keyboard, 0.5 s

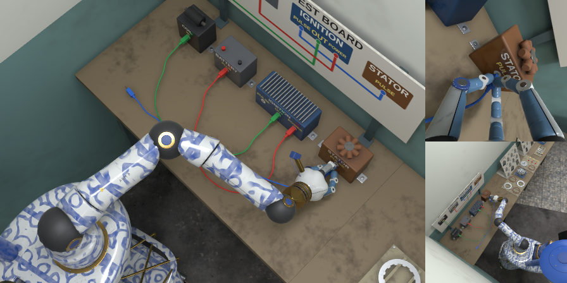R 255 1488 530, 61 53 59, 79 -42 -44, 4, tips 0 -14 146, 2 1 141, -13 7 146. Camera 1550, -4 92 38, 100 5 0

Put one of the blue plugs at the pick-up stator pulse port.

> z5 thumb 0 -14 6 index 7 4 4 middle -16 13 8
